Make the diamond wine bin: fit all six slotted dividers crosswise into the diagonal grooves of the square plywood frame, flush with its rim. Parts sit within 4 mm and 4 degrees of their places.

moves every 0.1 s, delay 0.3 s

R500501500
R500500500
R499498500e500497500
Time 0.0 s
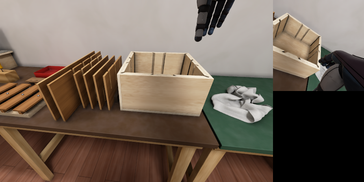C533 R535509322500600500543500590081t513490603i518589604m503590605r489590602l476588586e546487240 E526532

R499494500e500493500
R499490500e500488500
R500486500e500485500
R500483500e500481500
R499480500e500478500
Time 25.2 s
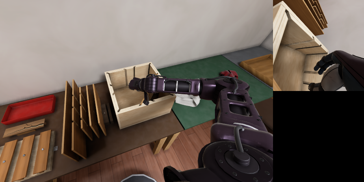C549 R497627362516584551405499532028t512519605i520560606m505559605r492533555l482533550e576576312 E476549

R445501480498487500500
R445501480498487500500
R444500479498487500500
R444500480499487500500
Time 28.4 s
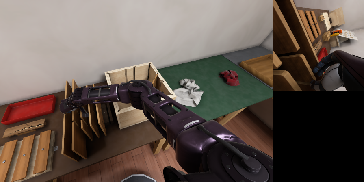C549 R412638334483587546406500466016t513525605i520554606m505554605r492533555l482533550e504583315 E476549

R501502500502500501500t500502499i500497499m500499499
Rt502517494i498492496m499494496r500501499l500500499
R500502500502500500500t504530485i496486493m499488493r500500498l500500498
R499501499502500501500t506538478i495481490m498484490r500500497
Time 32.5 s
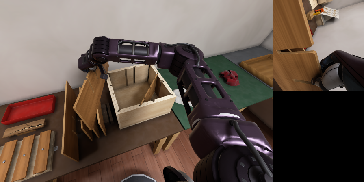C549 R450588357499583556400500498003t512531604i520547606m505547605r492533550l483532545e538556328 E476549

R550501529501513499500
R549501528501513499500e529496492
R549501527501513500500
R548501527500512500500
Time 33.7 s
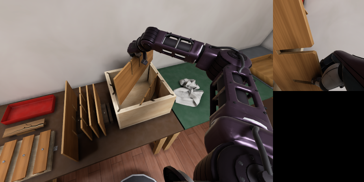C549 R500589387523582552409500541003t512531604i520547606m505547605r492533550l483532545e568556321 E476549

hold
hold
R498499497
hold
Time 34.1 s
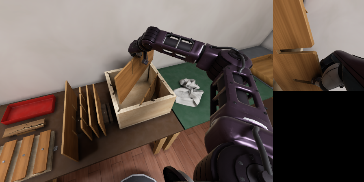C549 R501589387523582552409500541003t512531604i520546606m505547605r492533550l483532545e568556320 E476549

hold
hold
R498507498501499501500
R498514497502499503500
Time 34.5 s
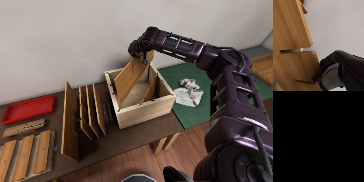C549 R500589387523582552409500541003t512531604i520547606m505547605r492533550l483532545e568556320 E476549

R499517496502499503500
R499513495503499502500
R498513495
R496515494502500500500
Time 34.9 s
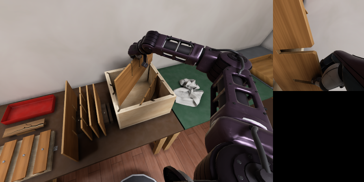C549 R500592387521582553408497540003t512531604i520547606m505547605r492533550l483532545e569558320 E476549

R495512492
R494508488
R493504485e502498499
R493502484499500500500
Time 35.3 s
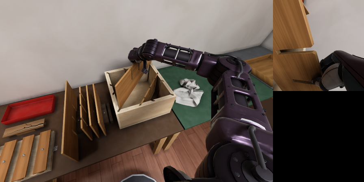C549 R499598385519581555408495540003t512531604i520546606m505547605r492533550l483532545e570561319 E476549

R495501490498500500500
R498502498497500501500
R500503502
R501502502498500501500
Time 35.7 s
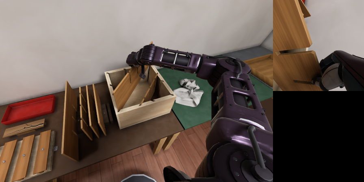C549 R497600380519581555408495540003t512531604i520546606m505547605r492533550l483532545e570562319 E476549

hold
hold
hold
R499504499
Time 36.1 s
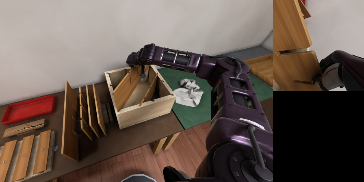C549 R497601381518583552408495540003t512531604i520546606m505547605r492533550l483532545e570562319 E476549

R500513500
R500524500
R500532500
R500535499
R499536498
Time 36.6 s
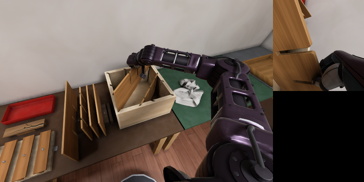C549 R498603381518583552408495540003t512531604i520546606m505547605r492533550l483532545e570563319 E476549

R499536498501500500500
R499538498
R499537499
R499536499
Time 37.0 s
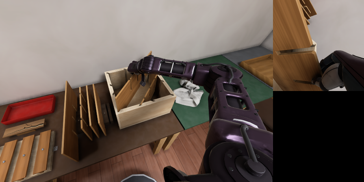C549 R498616382518583552408495540003t512531604i520546606m505547605r492533550l483532545e569569318 E476549

R499534499
R499531498
R499525498
R499517498
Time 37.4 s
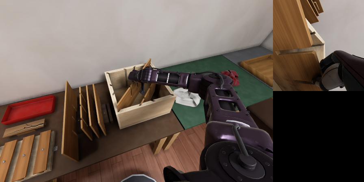C549 R498631382518583552408495540003t512531604i520546606m505547605r492533550l483532545e566576317 E476549

R499510499
R499504499
hold
hold
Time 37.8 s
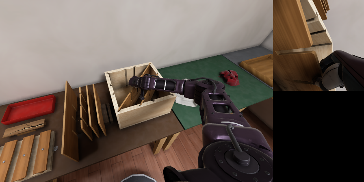C549 R498642382518583552408495540003t512531604i520546606m505547605r492533550l483532545e564582316 E476549

R500501499499500500500t504528486i497485493m499487493
Rt501510497i499495498m500495498
R500501499498500501500t500499500i500501500m500501500
Rt500497500i500503500m501503500
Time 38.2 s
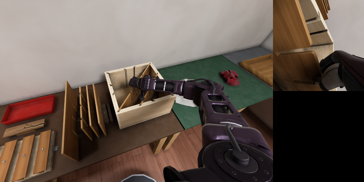C549 R498642382518583552408495540003t512531604i520546606m505547605r492533550l483532545e563583316 E476549

R499501500498500501500t500496500i500505500m500505500
R499499499t501488499i501514499m500513499r500500503l500500502
R498488497t501489500i500511500m500511500l500500503
R496475494499499500500t501493500m500507500l500500502
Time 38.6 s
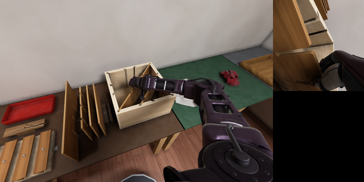C549 R498642382517584551408495540007t512529604i520548606m505549606r492533550l483532545e564582317 E476549

R489465489499498500500i499501500r500500502l500500501
R480465483499495500500l500500501
R467474477499491500500r500500502
R458487473499488499500l500500501
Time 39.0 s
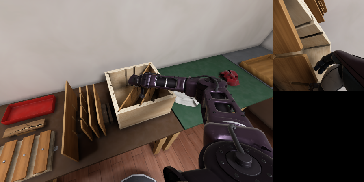C549 R497636380517585549408495539029t513518604i520560606m505560605r492533553l483532548e565579317 E476549

R451496470499486499500e476499510
R450500470499485499500r499501501
R449500470499485499500l500501501
R450501470499485499500
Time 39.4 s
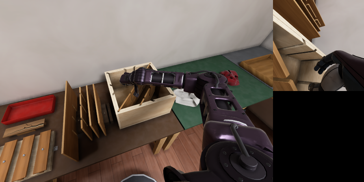C549 R484627371511586550404496528029t513518604i519560606m505560605r492533554l482532549e563576319 E476549

R450500470499485499500
R450500470499485499500
R450501470499485499500
R451501470499486500500e462497504
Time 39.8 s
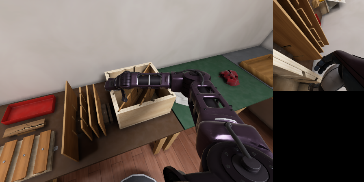C549 R464627360502586550400498508029t513518604i519560606m505560605r491534555l482533550e552576322 E476549

R450500470499485500500
R451500470499485499500
R452503471499486499500
R456506473499487499500
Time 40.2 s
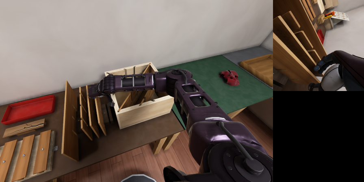C549 R445627348493587549401499488029t513518604i519560606m505560605r491534555l482533550e537577324 E476549

R467511480499490500500
R478513487499493500500
R490511494
R497505497
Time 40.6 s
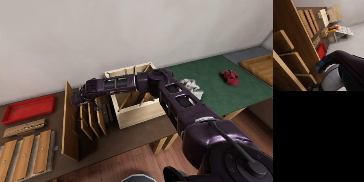C549 R427629337486588546405500470029t513518604i519560606m505560605r491534555l482533550e521576323 E476549

hold
hold
hold
hold
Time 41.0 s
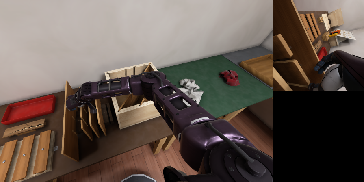C549 R423632335484588544406500466029t513518604i519560606m505560605r491534555l482533550e516577321 E476549

hold
R501501500
hold
R500501500
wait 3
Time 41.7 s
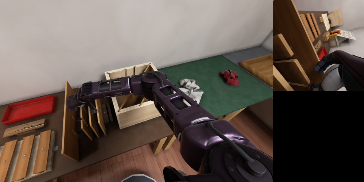C549 R423632335484588544406500466029t513518604i519560606m505560605r491534555l482533550e516577321 E476549

R499509502501500500500t500505500i500494500m500495500
R497517505
R497523505502500500500i500494500m500495500
R498522504t500504500i500494500m500495500
R499521503501500501500t500504500i500494500m500495500
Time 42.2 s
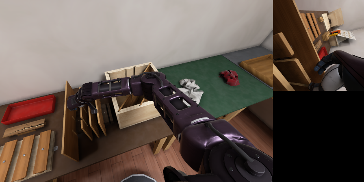C549 R423634335484588545406500466024t513521604i519557606m505558605r491534555l482533550e515578321 E476549

R499517503i500494500m500494500
R499511501501500501500t500504500i500494500m500494500
R499505500502500501500t500504500i500494500m500494500
Rt500504500i500494499m500494499
